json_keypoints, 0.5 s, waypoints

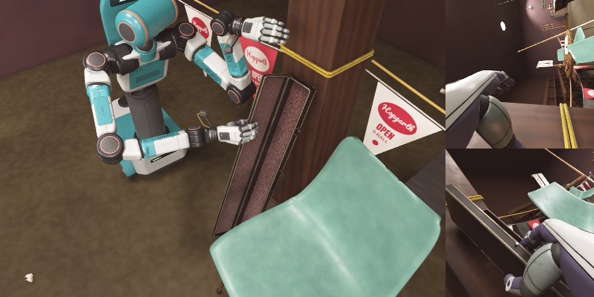R 623 206 651, -4 100 -8, 95 6 29, 42, tips 15 19 122, 21 76 123, 4 76 123, -12 76 119, -28 78 107. L 637 308 969, 57 75 -32, -77 36 -52, 93, tips 15 25 115, 21 -118 110, 3 -119 114, -12 -120 110, -29 -115 88. Camera 1444 -438 1583, -59 37 -72, 55 83 -3
{"right": {"points": [627.8, 86.2, 660.8, 593.7, 203.8, 641.6, 652.5, 207.6, 659.8], "thumb": [15.0, 19.1, 122.2], "index": [20.6, 75.7, 123.1], "middle": [3.9, 76.0, 122.7], "ring": [-12.5, 76.4, 119.5], "little": [-27.9, 78.3, 107.1]}, "left": {"points": [568.0, 218.0, 1007.7, 593.2, 328.8, 939.4, 680.5, 287.7, 998.4], "thumb": [14.5, 25.1, 115.4], "index": [21.4, -117.9, 110.2], "middle": [3.5, -118.6, 114.2], "ring": [-12.3, -119.8, 110.5], "little": [-28.9, -114.5, 88.2]}}

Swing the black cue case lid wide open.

{"right": {"points": [568.1, 116.8, 648.9, 557.8, 240.0, 630.5, 620.8, 229.7, 658.5], "thumb": [15.0, 15.5, 122.2], "index": [20.6, 79.3, 123.1], "middle": [3.9, 79.4, 122.8], "ring": [-12.5, 79.7, 119.5], "little": [-27.9, 81.2, 106.8]}, "left": {"points": [568.7, 218.1, 1007.4, 593.8, 328.9, 938.9, 681.2, 287.8, 997.9], "thumb": [13.9, 25.1, 115.3], "index": [20.9, -118.2, 110.1], "middle": [3.5, -118.6, 114.1], "ring": [-12.1, -119.9, 110.2], "little": [-29.3, -115.1, 88.0]}}
